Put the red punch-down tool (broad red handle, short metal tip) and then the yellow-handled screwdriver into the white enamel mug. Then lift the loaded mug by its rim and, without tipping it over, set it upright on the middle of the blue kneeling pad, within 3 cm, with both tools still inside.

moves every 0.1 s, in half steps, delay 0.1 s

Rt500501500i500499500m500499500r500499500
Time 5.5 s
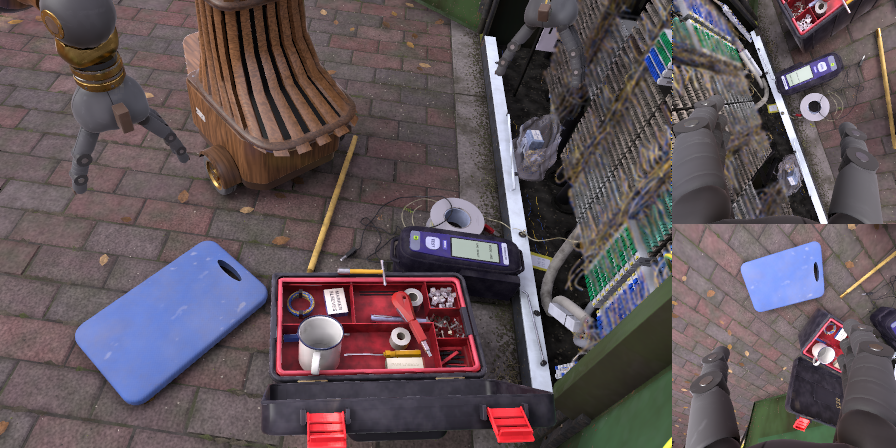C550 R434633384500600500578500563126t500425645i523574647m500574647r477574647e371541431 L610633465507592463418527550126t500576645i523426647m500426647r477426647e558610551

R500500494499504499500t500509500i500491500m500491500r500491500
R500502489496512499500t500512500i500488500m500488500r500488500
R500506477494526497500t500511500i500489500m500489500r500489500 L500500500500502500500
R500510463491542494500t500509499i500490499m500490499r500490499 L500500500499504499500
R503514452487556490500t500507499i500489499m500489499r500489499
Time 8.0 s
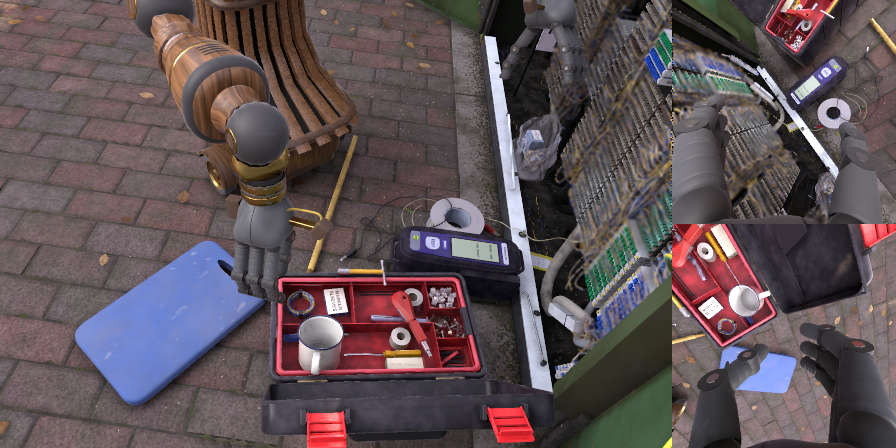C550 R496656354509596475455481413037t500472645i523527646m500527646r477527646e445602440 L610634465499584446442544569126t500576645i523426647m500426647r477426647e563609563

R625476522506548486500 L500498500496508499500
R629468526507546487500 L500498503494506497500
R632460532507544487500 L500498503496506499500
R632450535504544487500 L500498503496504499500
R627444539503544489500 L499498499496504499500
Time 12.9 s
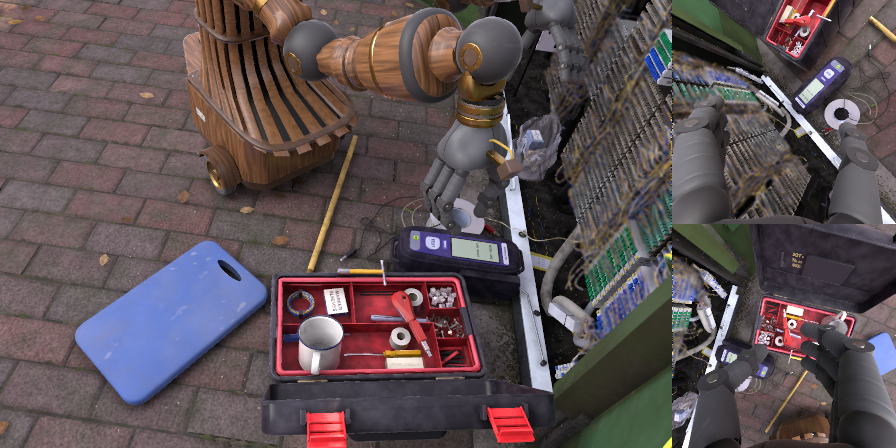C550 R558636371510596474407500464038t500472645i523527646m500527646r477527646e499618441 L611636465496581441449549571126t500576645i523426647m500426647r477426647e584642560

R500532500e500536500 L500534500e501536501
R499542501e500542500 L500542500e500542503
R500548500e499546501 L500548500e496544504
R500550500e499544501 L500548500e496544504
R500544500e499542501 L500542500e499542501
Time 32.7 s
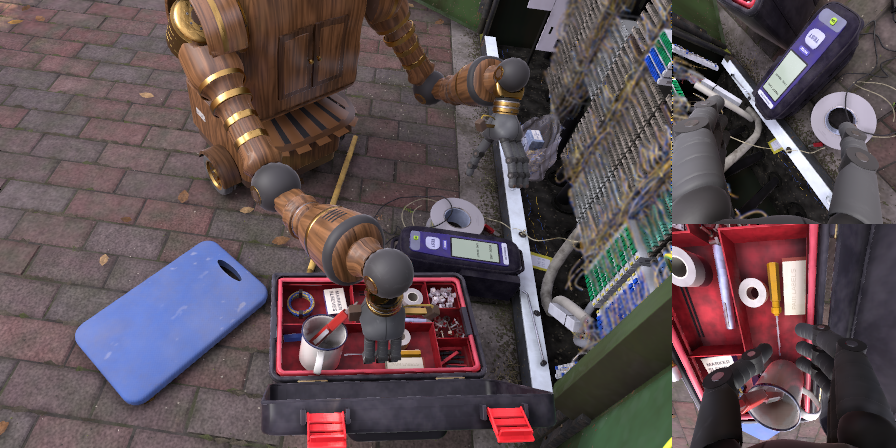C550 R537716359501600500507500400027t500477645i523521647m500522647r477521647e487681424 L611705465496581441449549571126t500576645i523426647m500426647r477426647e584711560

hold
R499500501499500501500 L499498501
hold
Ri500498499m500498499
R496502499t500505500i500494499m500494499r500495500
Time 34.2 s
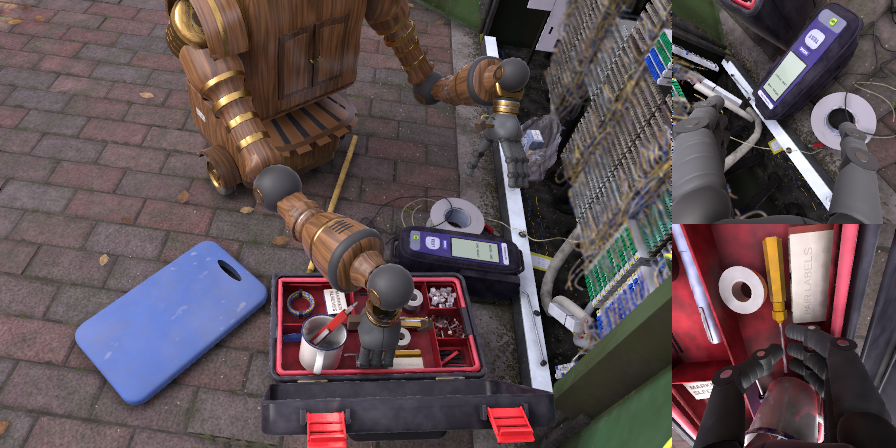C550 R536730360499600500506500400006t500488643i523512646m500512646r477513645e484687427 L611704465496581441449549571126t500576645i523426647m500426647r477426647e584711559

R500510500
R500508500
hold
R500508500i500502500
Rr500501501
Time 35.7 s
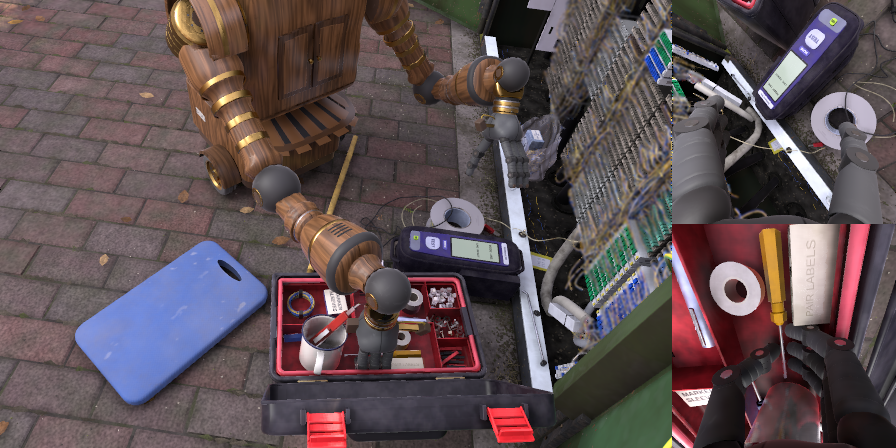C550 R536732359500600499506499400004t500488645i523509647m500509647r477509647e484687427 L611704465496581441449549571126t500576645i523426647m500426647r477426647e584711560

Rt500504500i500496500m500495500r500495500
R497508503t500505498i500498499m500498499r500497499
Rt500515492i500493496m500493496r500493496
Rt500524485i500488493m500488493r500488493
Rt500524485i500487493m500487493r500487493
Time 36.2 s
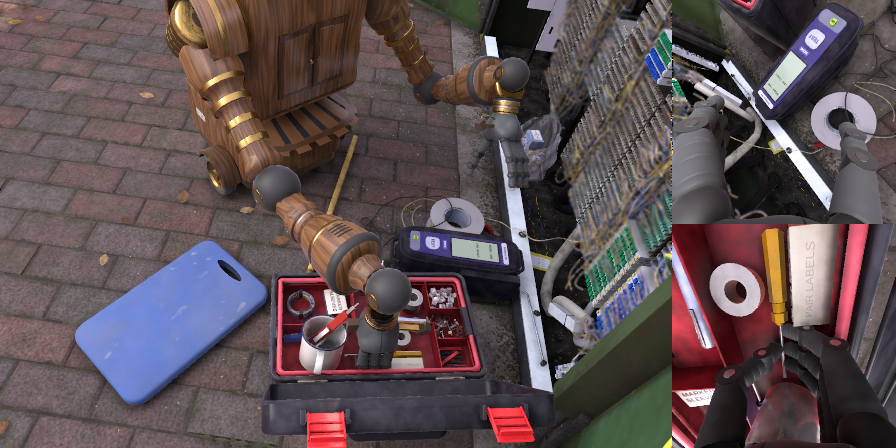C550 R536732359500600499506499400000t500491644i523506646m500506646r477506646e484687427 L611704465496581441449549571126t500576645i523426647m500426647r477426647e584711559

Rt500518490m500489495r500490495
Ri500491496m500489495
Ri500490496
Rt500512494i500493497m500493496r500494497
Rt500510495i500494496m500497497r500496496
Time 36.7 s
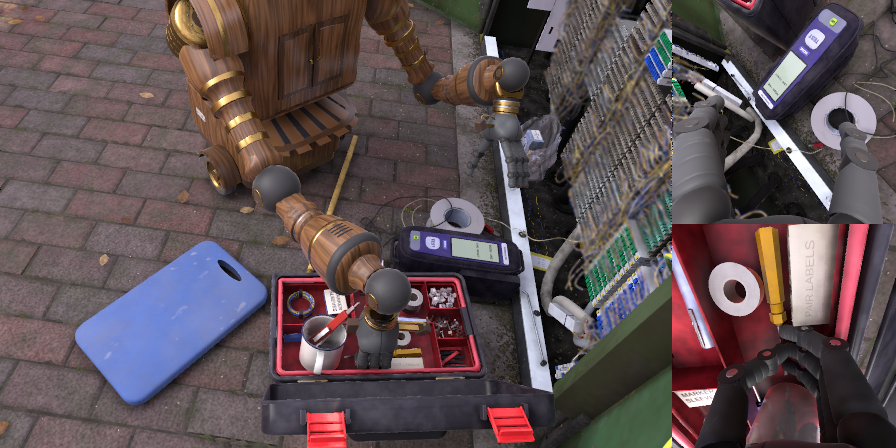C550 R536732359500600499506499400000t500496641i523504645m500505646r477503644e484687427 L611704465496581441449549571126t500576645i523426647m500426647r477426647e584711559

hold
hold
Rm500495497r500492495
R499506501i500493496m500495498r500488493 L500500500
Rm500494497r500486492
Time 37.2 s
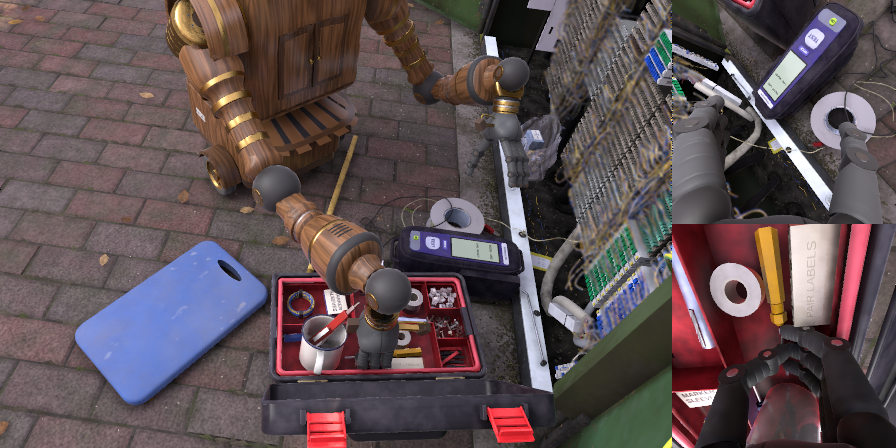C550 R536732360500600499506499400000t500498640i523505644m500507645r477505644e484688427 L611704465497581441449549571126t500576645i523426647m500426647r477426647e584711560

L499500499
hold
L500500497
R497506500500500500500
hold
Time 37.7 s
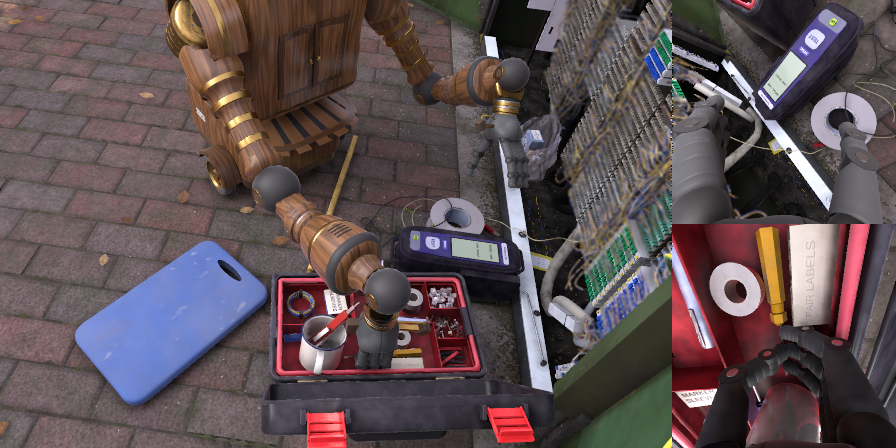C550 R536732359500600499506499400000t500497641i523504643m500507645r477504643e484688427 L611705465496581441449549571126t500576645i523426647m500426647r477426647e583711559

hold
R500508503 L500500503
hold
R500506503
R500504503
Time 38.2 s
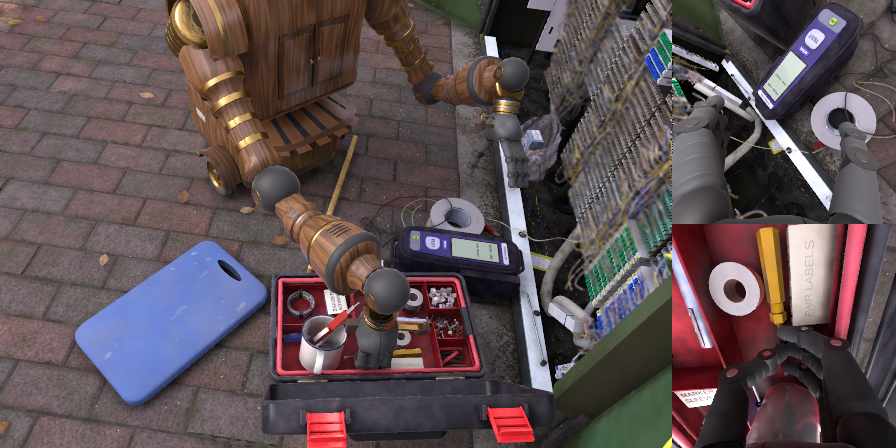C550 R536732359500600499506499400000t500497641i523502642m500509645r477503643e484688427 L611704465496581441449549571126t500576645i523426647m500426647r477426647e584711560

R500502503
R500498503
R500492500
R499484501m500493498
R501480501i500495497m500493497 L500498500
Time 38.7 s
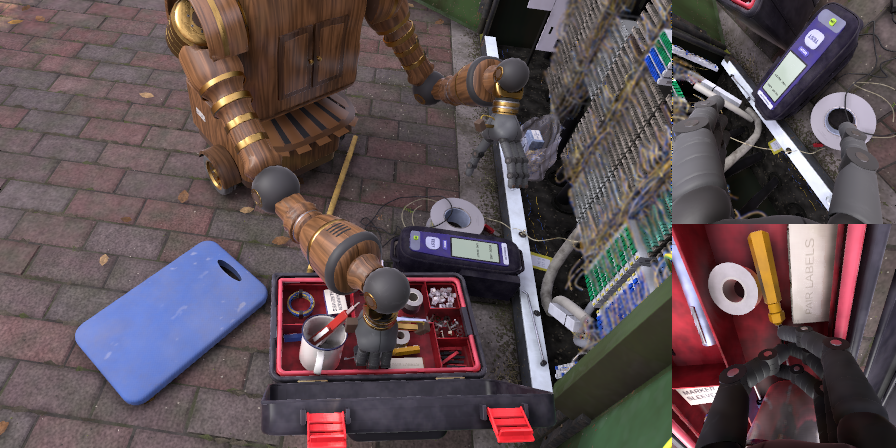C550 R535730360500600499505499400000t500498641i523503643m500510646r477492636e484688427 L610705465496581441449549571126t500576645i523426647m500426647r477426647e584711559

R506480500i500495496
R508478500
R507474501t500509495
R506476500m500492497
R506478500i500496497m500490496
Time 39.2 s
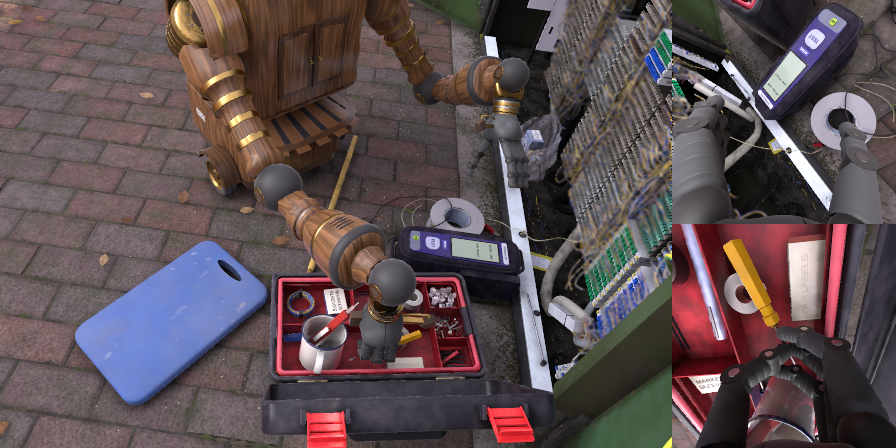C550 R537724360500600499506499400000t500499640i523501641m500510646r477491636e486685426 L611704465496581441449549571126t500576645i523426647m500426647r477426647e584711559

R504482501m500487494
R503486500t500509495i500496497m500486494
R499494499i500496497m500489496
Ri500496497m500491497
Ri500496496m500492497
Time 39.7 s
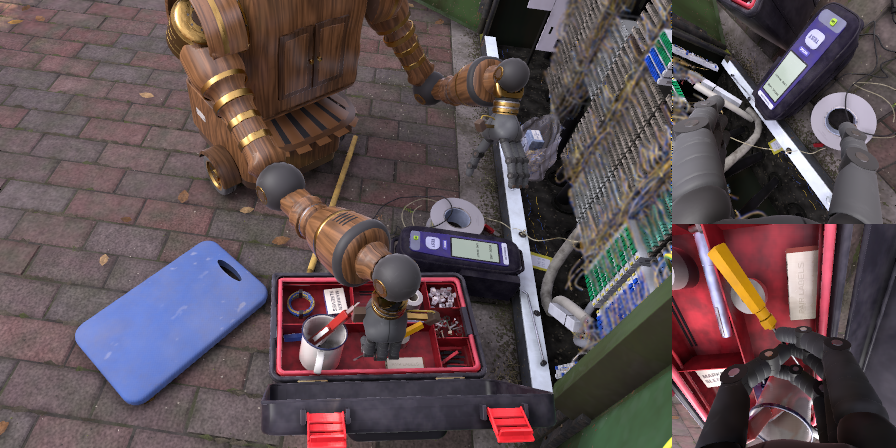C550 R538721360500600499506499400000t500499640i523500639m500511646r477491636e486684426 L611705465496581441449549571126t500576645i523426647m500426647r477426647e583711560

R500498500 L500498500
hold
hold
hold
R497498497t500509495i500497497 L500500497
hold
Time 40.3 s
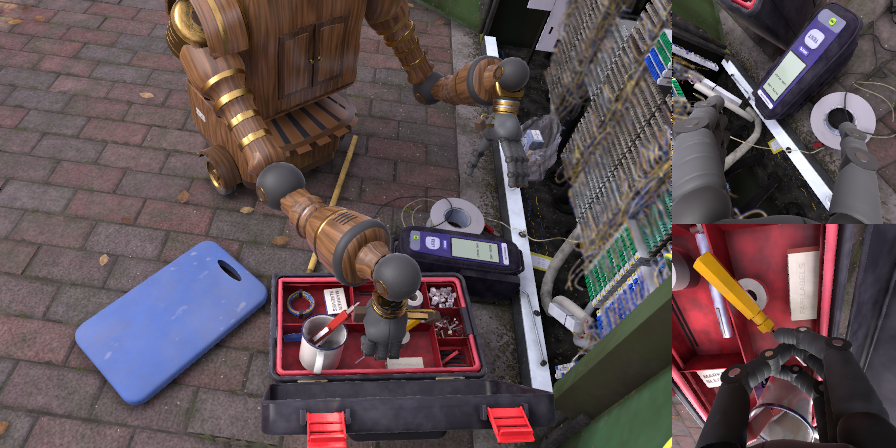C550 R538721360500600499506499400000t500499640i523499638m500511647r477491636e486684425 L611704465496581441449549571126t500576645i523426647m500426647r477426647e583711559

hold
Rm500490496
R501496501m500490496
R503490503m500491496
R503482500500498500500
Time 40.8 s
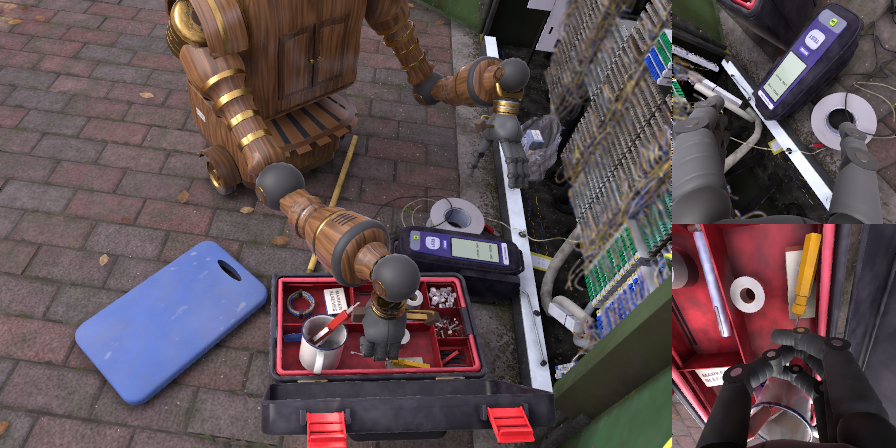C550 R537721359500600500506500400000t500503639i523497635m500512647r477491636e486683425 L611705465496581441449549571126t500576645i523426647m500426647r477426647e583711559

R504474499500494497500m500490496
R506466497499486493500
R506462494497478492500 L499498501
R510464490496468487500 L500498500
R514466489493458484500 L501500501
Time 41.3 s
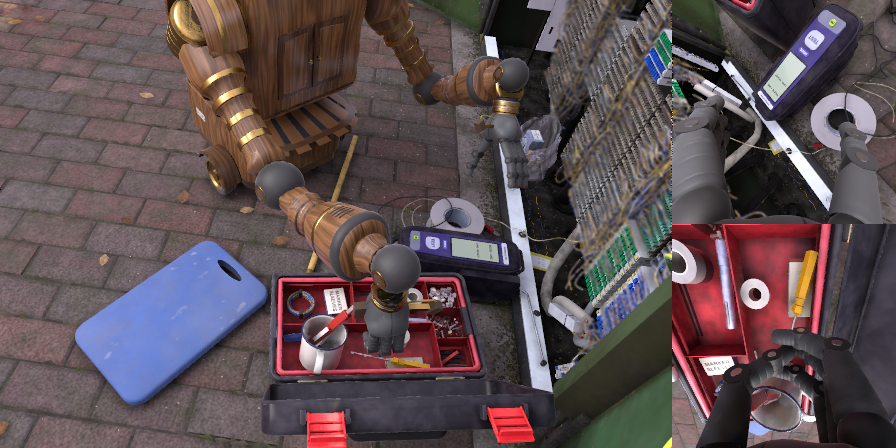C550 R539713359505600498519497402000t500503638i523497635m500513647r477491636e486682424 L610704465496581441449549571126t500576645i523426647m500426647r477426647e583711559

R514466489490454482500 L501500501
R513466487489452480500
R511468486487452482500
R511466486486454483500
R511466486484454482500 L500498500
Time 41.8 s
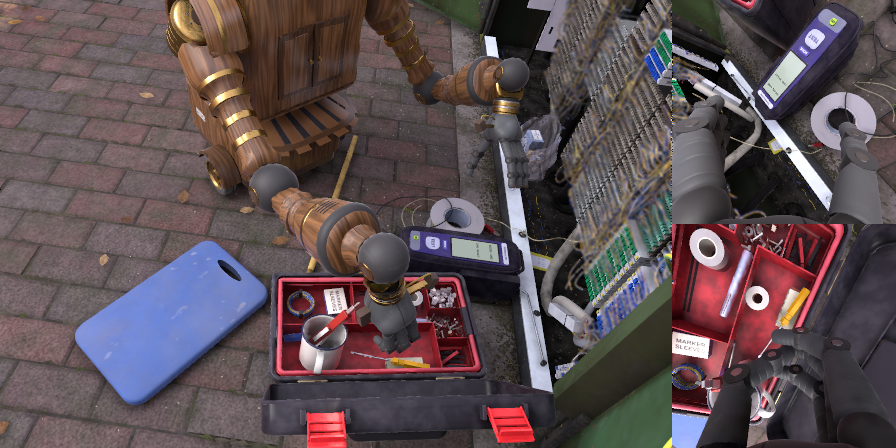C550 R543704355524597495557481420000t500503638i523497635m500513647r477491636e482681421 L611705465496581441449549571126t500576645i523426647m500426647r477426647e584711559

R510466487482454482500
R508468486480456483500
R508468486477456483500 L499500499
R507466484474456483500
R508466486474456483500
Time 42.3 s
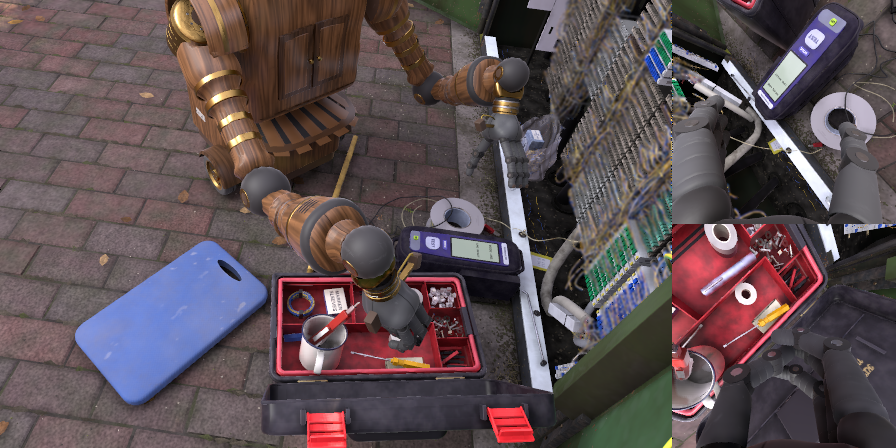C550 R546694351542590491580458457000t500503638i523497635m500513647r477491636e478682419 L611705465496581441449549571126t500576645i523426647m500426647r477426647e583711559

R511468486473458485500
R511468486473460485500
R511468489470460485500
R508470491470460485500
R497480497473458485500
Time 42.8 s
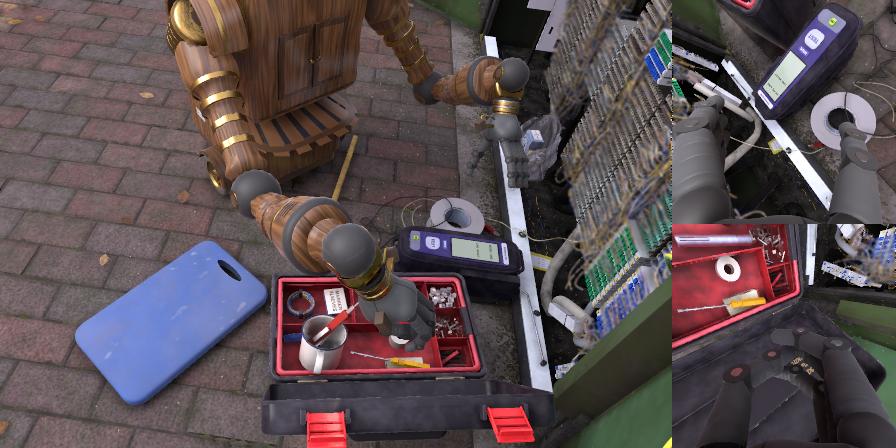C550 R550685347559580488580441503000t500503638i523497635m500513647r477491636e474682416 L611705465496581441449549571126t500576645i523426647m500426647r477426647e584711560

R486488503476458485500
R473496510479456482500
R466502517480454480500 L501500499
R462506519483456480500
R460506520482456479500 L499498499
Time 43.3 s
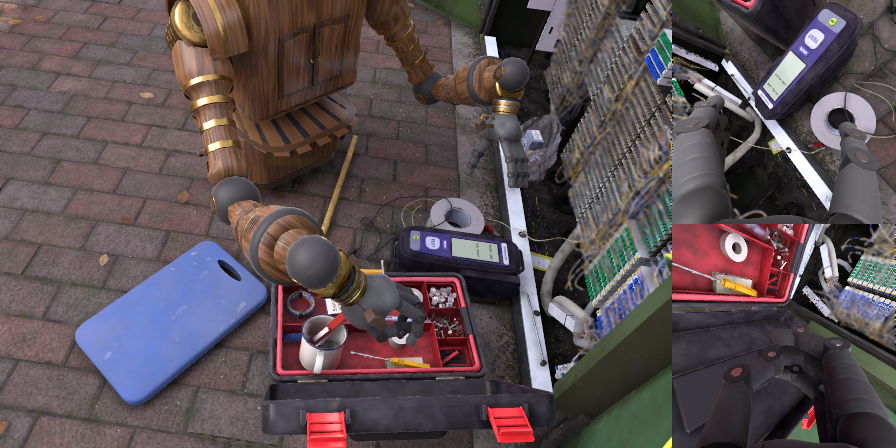C550 R544684350574567500559434547000t500503638i523497635m500513647r477491636e460686414 L611705465496581441449549571126t500576645i523426647m500426647r477426647e584711559

R460506520482456476500
R460506520480458475500
R460506520479460473500
R460508520477462472500
R460508520479464470500 L501500501
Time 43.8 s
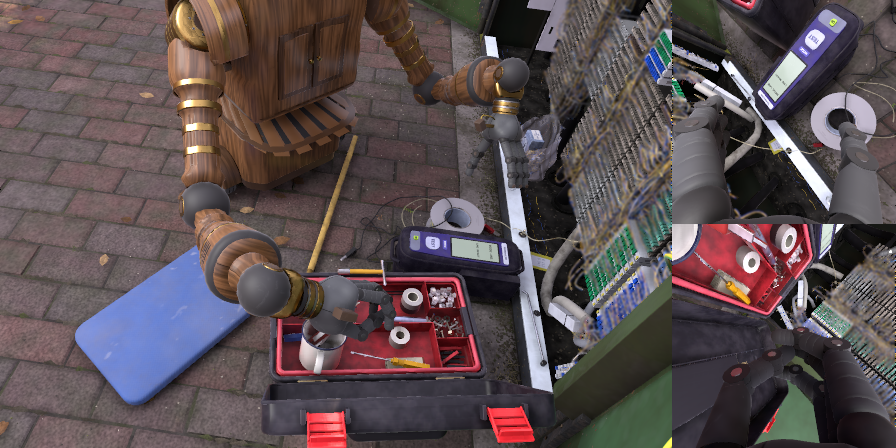C550 R533685356584550520519438576000t500503638i523497635m500513647r477491636e446690414 L610704465496581441449549571126t500576645i523426647m500426647r477426647e583711559

R460508520477464469500
R465506519480470472500
R472504514483476475500
R480504509487482482500
R487502507491490489500
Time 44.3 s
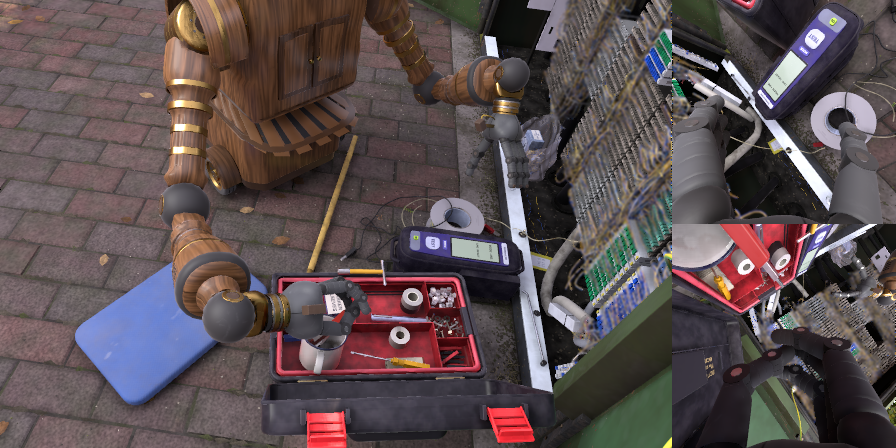C550 R524687361587533536482453586000t500503638i523497635m500513647r477491636e439691414 L611705465496581441449549571126t500576645i523426647m500426647r477426647e584711560

R496500504497496494500
R499500501
R499498501
hold
hold
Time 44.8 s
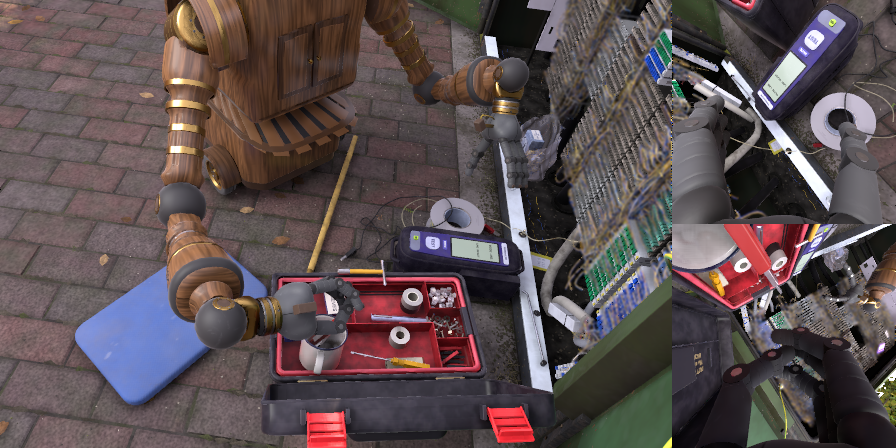C550 R522687362587531538478456587000t500503638i523497635m500513647r477491636e437691415 L610705465496581441449549571126t500576645i523426647m500426647r477426647e584711560

hold
R506500500
R508500500
hold
L497498500
